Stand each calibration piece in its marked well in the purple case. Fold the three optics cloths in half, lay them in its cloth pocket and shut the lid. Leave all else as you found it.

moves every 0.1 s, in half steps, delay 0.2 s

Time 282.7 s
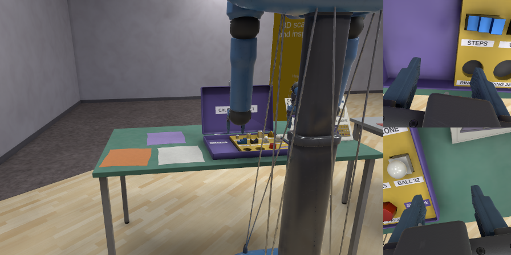C517 R652618641500600500599500513065e657573563 L558620625501600500600499502071e552574546

L453492504500490503500
L475496503
hold
L500500500500500500500
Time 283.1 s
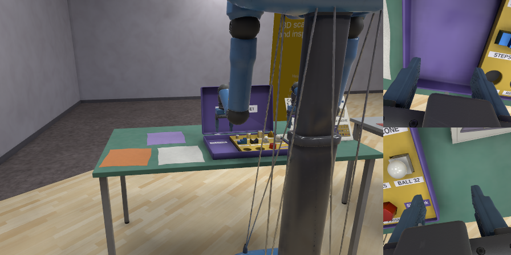C517 R652618641500600500599500513065e657573563 L544618626500600500599500513071e550573548

hold
hold
B500502500
B500506500
B499510500
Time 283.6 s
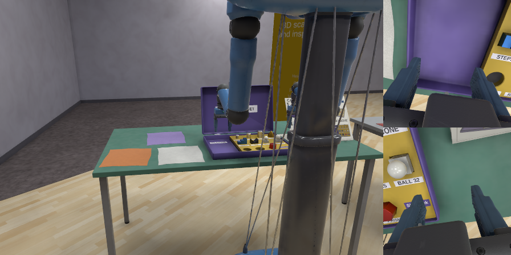C517 R652618641500600500599500513065e657573563 L543618626500600500599500513071e550573548

B499514500
B499519500
L496500498 B499523500
B499526500
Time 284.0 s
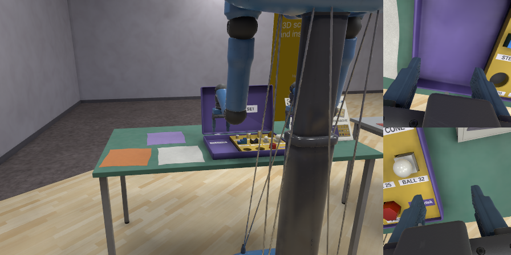C517 R648618640500600500599500513065e653573562 L539618626500600500599500513071e546573547

B498530500
B498534500
B498537500
B498540501
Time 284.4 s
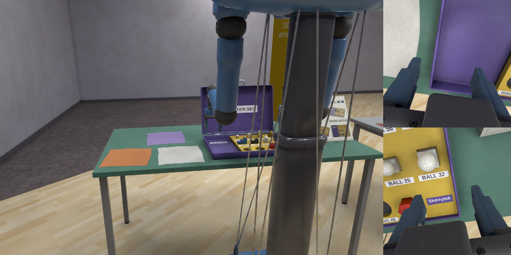C517 R636618638500600500599500513065e641573560 L527618624500600500599500513071e534573545

B498544501
B498547500
B497549500
B497551500
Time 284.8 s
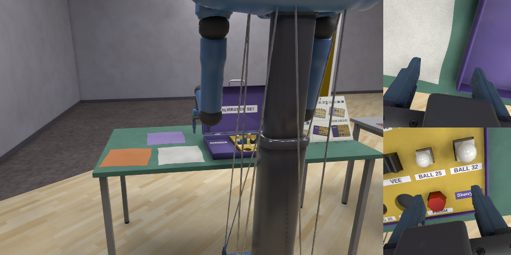C517 R619618635500600500599500514065e624573556 L510618620500600500599500514071e516573542

B497553500
B497556500
B497558500
B497559500
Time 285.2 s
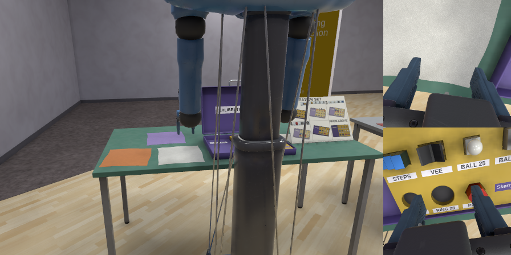C517 R596618631500600500599500514065e601573552 L487618616500600500599500514071e494573537

B497560501
B497560501
B497561500
B497562500
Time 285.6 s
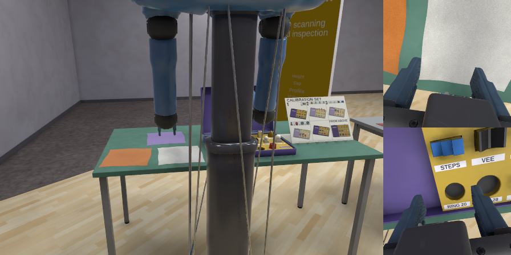C517 R570618626500600500599500514065e575573547 L461618611500600500599500514071e468573532

B497562500
B496561500
B496560500
B497560500
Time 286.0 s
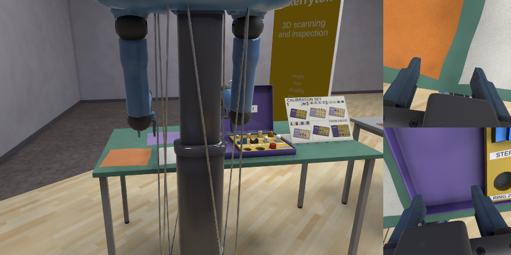C517 R543618621500600500599500514065e548573542 L434618606500600500599500514071e441573527

B497559500
B497557501
B497556501
B497554500
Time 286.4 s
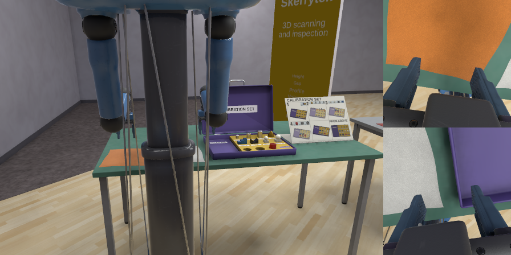C517 R516618615500600500599500514065e522573537 L407618601500600500599500514071e415573522

B497551500
B498549500
B498546500
B498543500
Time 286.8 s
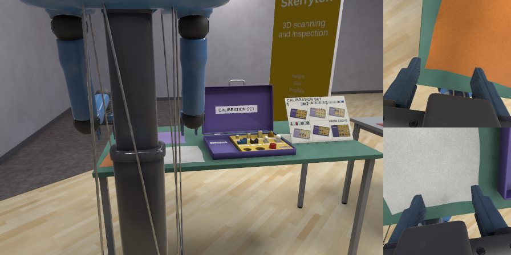C517 R492618611500600500599500514065e498573533 L383618596500600500599500514071e391573517

B498540500
B498537500
B498533500
B498530500
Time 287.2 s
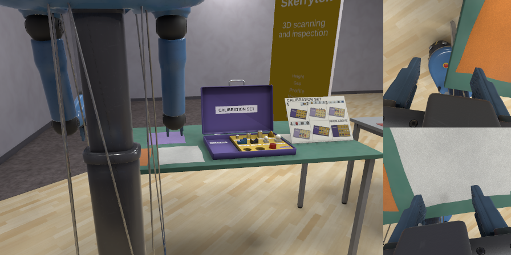C517 R473618607500600500599500514065e479573529 L364618592500600500599500514071e372573514

B498526500
B499522500
B499518501
B499514500
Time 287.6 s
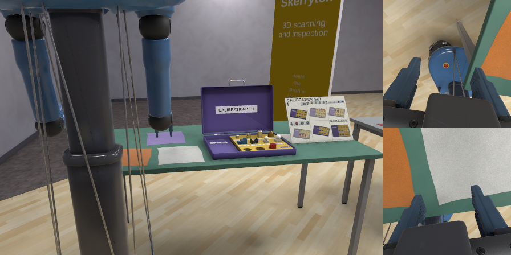C517 R459618605500600500599500514065e465573526 L351618590500600500599500514071e358573511

B500510500
B500506500
hold
B500502498
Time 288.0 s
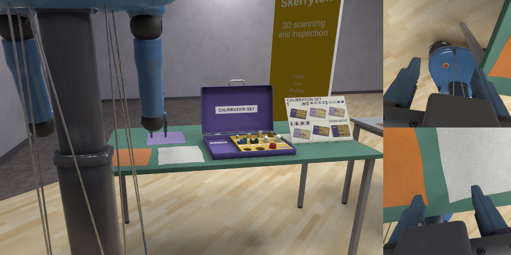C517 R453618604500600500599500514065e459573525 L344618588500600500599500514071e352573510

B500506495
B500510492
B501513490
B501516487
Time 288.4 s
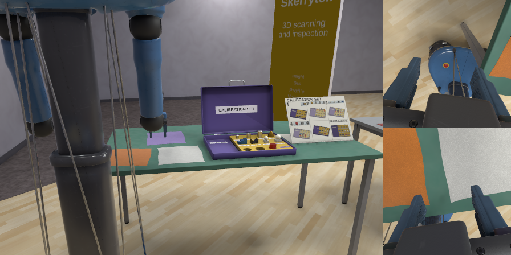C517 R453618603500600500599500513065e457573525 L344618589500600500599500513071e350573510

B501520483
B501523480
B501526478
B501529475
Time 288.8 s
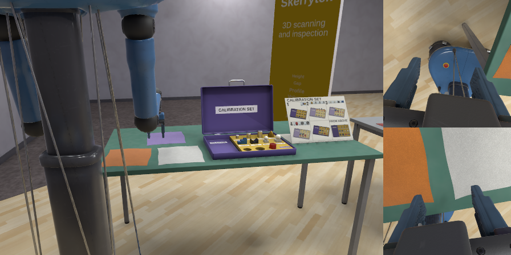C517 R450618601500600500600500509065e452573522 L341618591500600500600500509071e344573512

B502533472
B502536470
B502539468
B502541465
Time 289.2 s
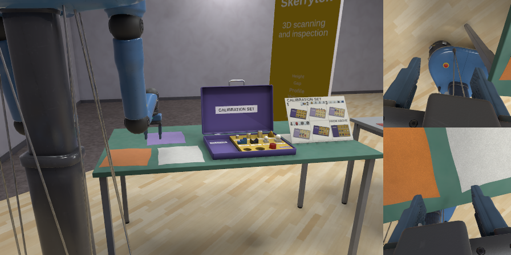C517 R447618596500600500600500501065e442573518 L337618595500600500600500501071e334573516

B503544462
B503546460
B503549459
L498500501 B503551457
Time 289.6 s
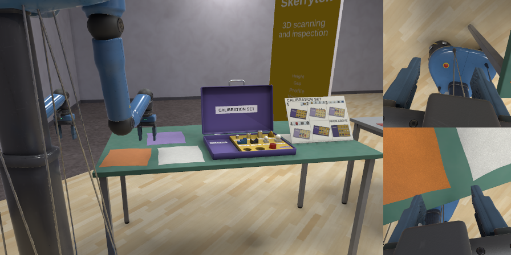C517 R440618590500600500600500491065e427573513 L330618601500600500600500491071e319573523

B503554455
B504555453
B504557452
B504558451
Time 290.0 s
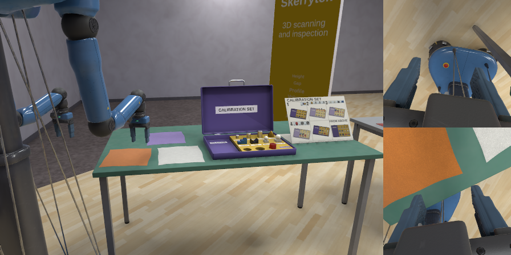C517 R431618584500600500597500477065e408573509 L324618609500600500597500477071e303573533

B504560449
B505561448
B505562448
B504563447
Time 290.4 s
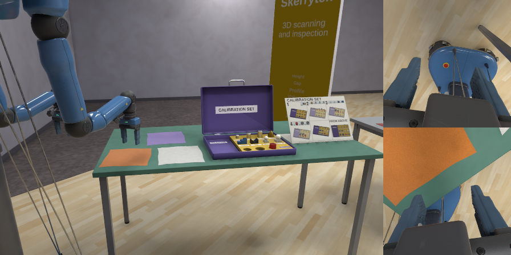C517 R420618578500600500593500463065e386573508 L318618620500600500593500463071e285573548

B504564446
B505565445
B505564445
B505565445
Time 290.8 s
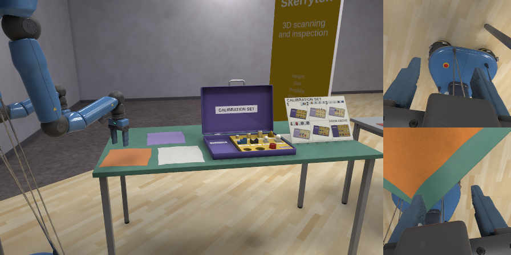C517 R407618574500600500585500448065e362573510 L313618632500600500585500448071e269573567

B505565446
B505564445
B505563445
B505563447
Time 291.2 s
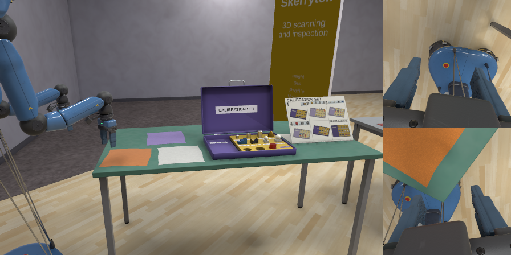C517 R393618573500600500575500434065e338573517 L311618645500600500575500434071e256573589

B504563447
B504562448
B504560449
B504558450
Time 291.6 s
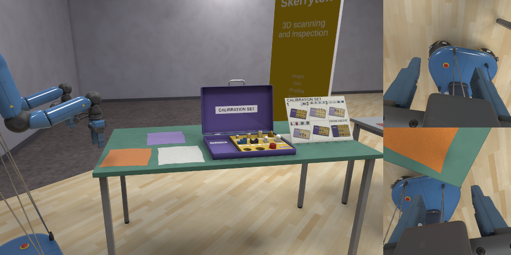C517 R380618573500600500563500422065e316573528 L311618658500600500563500422071e248573612

B504557452
B504556453
B504553455
B503551456
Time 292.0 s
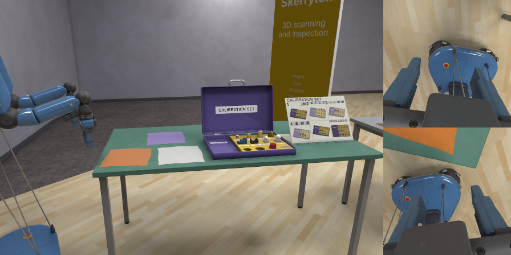C517 R368618575500600500550500414065e297573541 L313618671500600500550500413071e243573634

B503549458
B503547460
B503544463
B502542465
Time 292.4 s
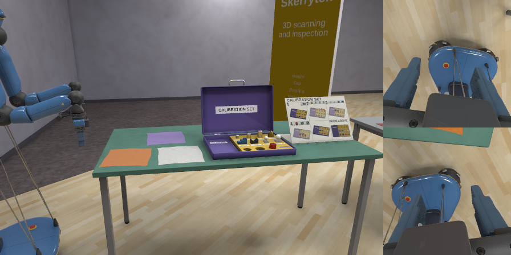C517 R358618579500600500538500407065e283573554 L316618681500600500538500407071e242573654

B502540467
B502536470
B501533472
B501530474
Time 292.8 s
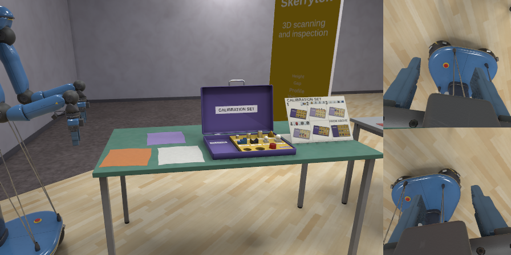C517 R350618583500600500527500404065e273573567 L320618689500600500527500404071e243573671

B501527477
B501523480
B501520483
B501517486
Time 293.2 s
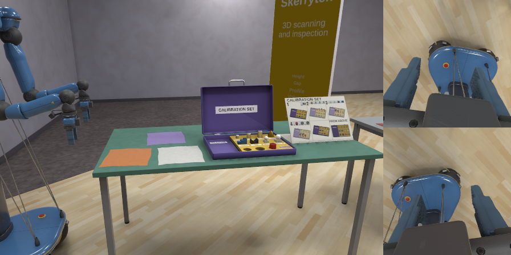C517 R344618587500600500519500402065e266573576 L323618694500600500519500402071e245573683

B500513489
B500509492
B500506495
hold
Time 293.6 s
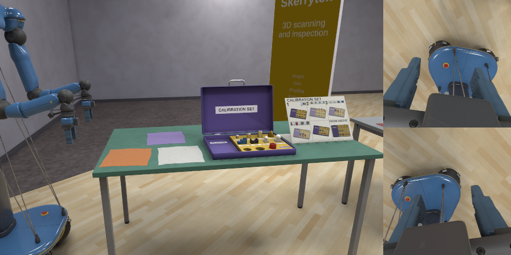C517 R341618589500600500515500401065e263573582 L325618697500600500515500401071e247573689

B500502498
B500504496
B500508494
B500511492
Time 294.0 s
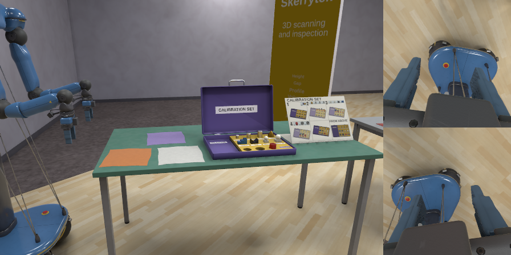C517 R341618589500600500514500401065e262573583 L325618698500600500514500401071e247573690

B500514489
B500517486
B500521483
B500524480
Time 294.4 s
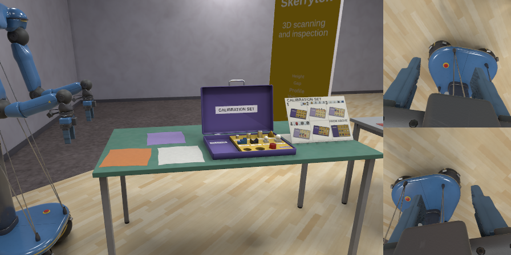C517 R339618590500600500511500401065e260573587 L327618700500600500511500401071e248573694

B500526477
B500529475
B499533473
B500536471
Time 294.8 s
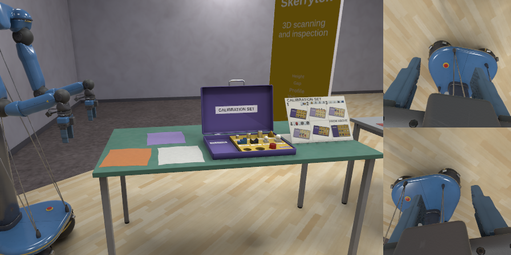C517 R334618594500600500504500400065e255573597 L330618704500600500504500400071e251573706

B500538469
B500541466
B500543463
B501545462
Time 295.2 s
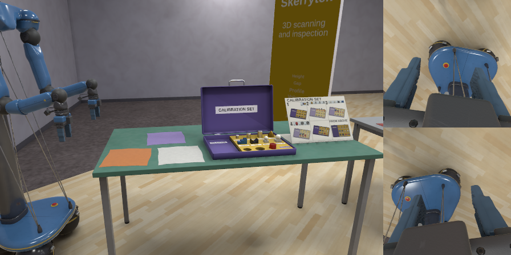C517 R329618599500600500496500400065e251573607 L333618709500600500496500400071e255573715

B501548460
B500550458
B500552457
B501554456
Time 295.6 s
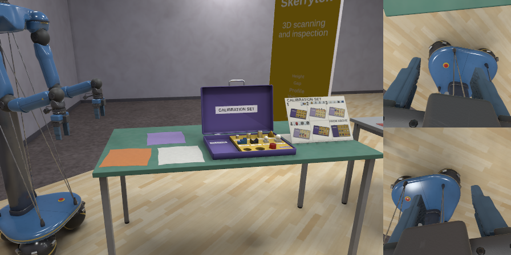C517 R322618606500600500484500401065e245573624 L339618715500600500484500401071e262573731

B501556453
B501557452
B501558452
B501560450
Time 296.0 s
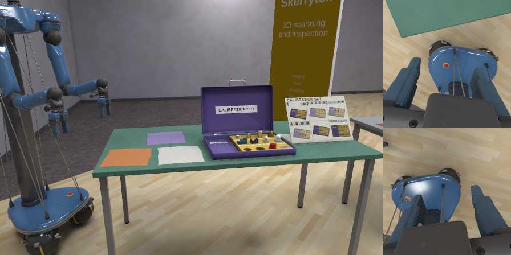C517 R314618617500600500471500404065e241573645 L347618722500600500471500404071e273573748

B501561449
B501562449
B501562448
B501562448
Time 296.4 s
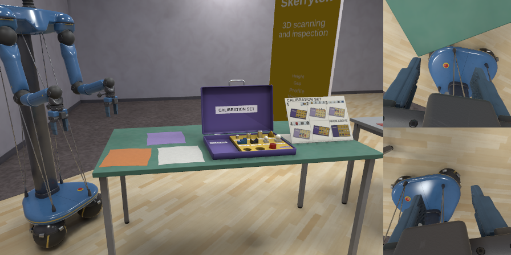C517 R309618629500600500456500410065e241573668 L357618728500600500456500410071e288573765

B502564447
B502564447
B501563447
B501563447
